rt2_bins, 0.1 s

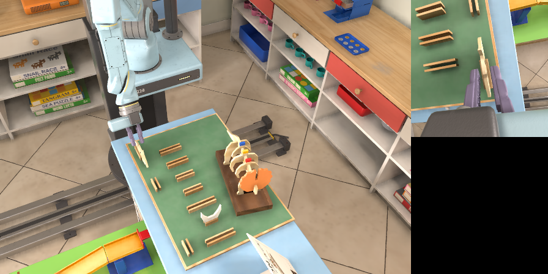R 457 -142 77, 59 0 -80, 1 -100 0, 16. Camera 1331 -326 1021, -61 29 -73, 43 90 0

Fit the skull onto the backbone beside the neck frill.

0 129 127 121 128 128 128 198
